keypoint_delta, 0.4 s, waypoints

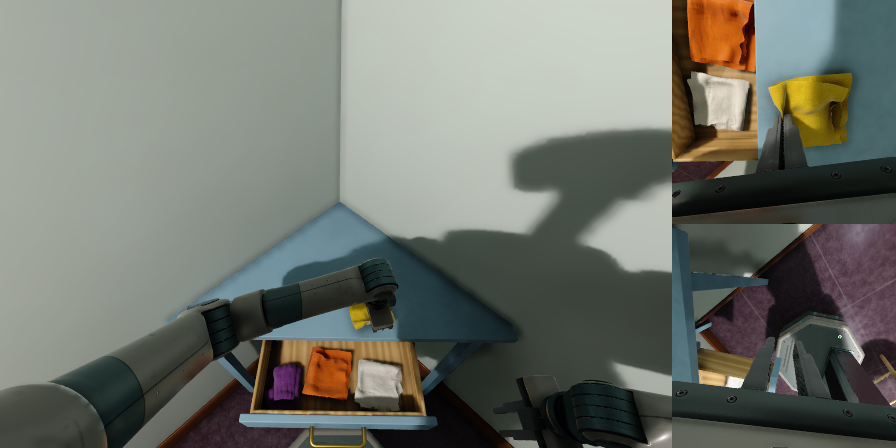R 360 743 88, -9 99 8, 2 8 -100, 29. L 105 772 324, 9 99 8, -18 -6 98, 3. Base. Head 0 49. Camera 1596, 0 75 66, 100 0 0

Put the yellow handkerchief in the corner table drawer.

R500500500 L505509435509501488499500496 B500500500
